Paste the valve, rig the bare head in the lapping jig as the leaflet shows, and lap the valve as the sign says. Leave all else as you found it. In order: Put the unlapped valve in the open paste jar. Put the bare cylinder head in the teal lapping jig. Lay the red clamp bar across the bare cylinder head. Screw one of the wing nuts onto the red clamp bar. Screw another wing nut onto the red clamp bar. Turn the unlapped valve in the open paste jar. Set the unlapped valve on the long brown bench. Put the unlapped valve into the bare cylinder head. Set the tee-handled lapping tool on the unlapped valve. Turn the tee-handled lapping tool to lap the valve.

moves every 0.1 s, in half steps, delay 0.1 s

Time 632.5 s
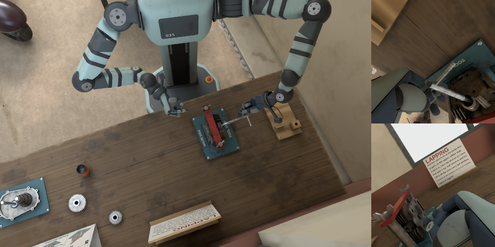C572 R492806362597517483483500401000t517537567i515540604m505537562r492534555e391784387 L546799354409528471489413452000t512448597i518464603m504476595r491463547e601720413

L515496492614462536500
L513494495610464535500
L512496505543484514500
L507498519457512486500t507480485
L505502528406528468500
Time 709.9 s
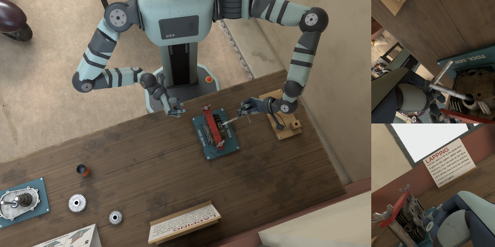C572 R492806362597516483483500401000t517537567i515540604m505537562r492534555e391785388 L545798355409528470500426432000t512448597i518465603m504476594r491463547e600722410

L516524515390532461500e535508574
L517524510390532461500e540534577
L519524503392532463500e542562578
L520524499392532463500e537586575
L519522495394530464500e529596567
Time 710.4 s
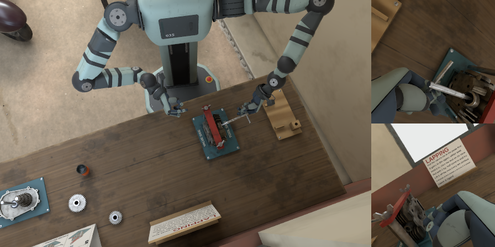C572 R492806363597517484483500401000t517537567i515540604m505537562r492534555e391784387 L546802356408528471464411528000t512448597i518465602m504476594r491463547e609726429

L519520493397528466500
L520516489401526467500
L521512486404526468500
L521506485402526469500
L517498487395530468500
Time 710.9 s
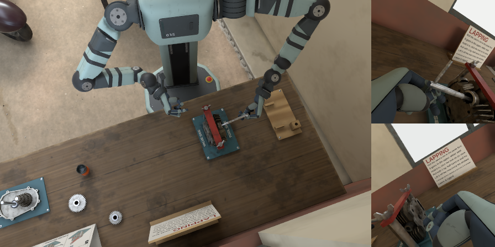C572 R492806363597517483483500401000t517537567i515540604m505537562r492534555e391784387 L548806353409530471465480592000t512448597i518465603m504476594r491463546e612742433

L513492495427520479500
L508490506501496504500
L503488514564476525500
L502488518589470534500
L502490516591470533500e513460577
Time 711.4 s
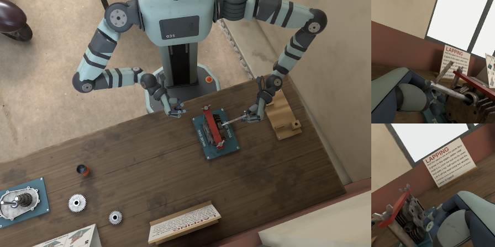C572 R492806362597517484483500401000t517537567i515540604m505537562r492534555e391784387 L549805352409530470471507595000t512448597i518464603m504476594r491463546e611746427

Re502498500 L503492512597468534500e506464548
L502490510601466535500e494444501
L503490505606466536500e481420455
L505488505608464535500e470412435
L505486503610464535500e464426429
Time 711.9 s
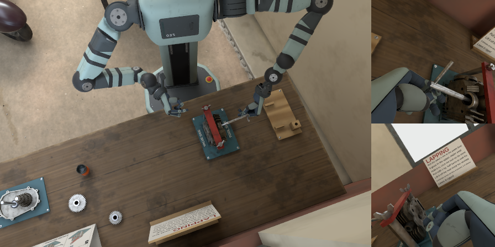C572 R492806363597517483483500401000t517537567i515540604m505537562r492534555e391784387 L547803355408528471461420545000t512448597i518464603m504476594r491463546e610727429

L506486501611462534500
L508488498612462536500
L509490496614462536500
L511494493614462536500
L513496493614462536500
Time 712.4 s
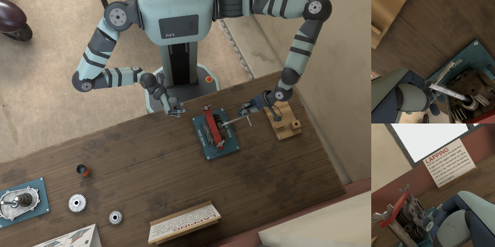C572 R492806362597517483483500401000t517537567i515540604m505537562r492534555e391784387 L546799354409528471491415448000t512448597i518465603m504476594r491463547e600721410

L513496493614462536500t507480484
L513496493614462536500
L512498497590470529500
L511500501547484515500
L510500506516494504500
